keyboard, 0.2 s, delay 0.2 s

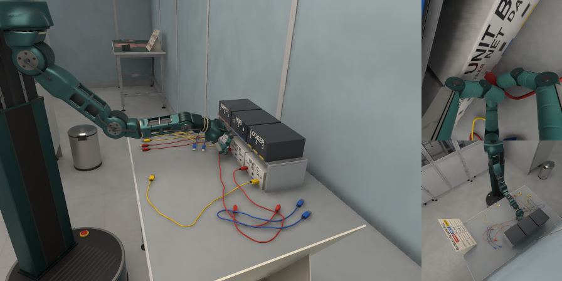R 95 568 1130, 56 81 19, -77 59 -25, 10, tips 0 9 125, 15 8 137, -12 7 137. Base. Camera 596, 1 42 91, 100 -3 0

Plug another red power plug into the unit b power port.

> d2 w1 l1 z7
